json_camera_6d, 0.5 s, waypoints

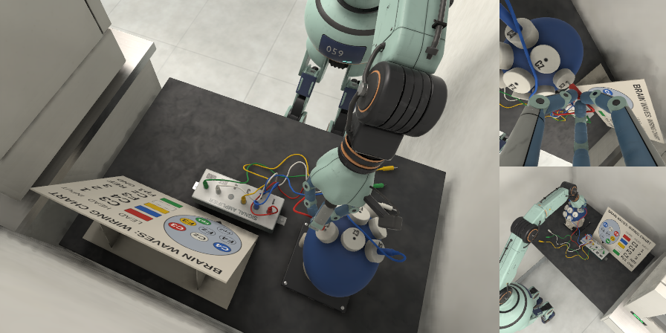R 114 87 552, -23 65 72, -97 -11 -21, 6, tips 0 -18 147, 7 0 143, -8 0 144. Base. Camera 839, -1 -42 -91
{"arm": {"position": [0.114, 0.087, 0.552], "rotation": [0.055, 0.749, -0.660, -0.971, -0.113, -0.209], "gripper": 0.006, "thumb": [0.000, -0.018, 0.147], "index": [0.007, 0.000, 0.143], "middle": [-0.008, 0.000, 0.144]}, "base": [0.000, 0.000, 0.000]}

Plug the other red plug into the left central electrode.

{"arm": {"position": [0.119, 0.090, 0.557], "rotation": [0.055, 0.749, -0.661, -0.971, -0.114, -0.209], "gripper": 0.003, "thumb": [0.000, -0.018, 0.147], "index": [-0.005, -0.001, 0.136], "middle": [0.005, -0.001, 0.137]}, "base": [0.000, 0.000, 0.000]}
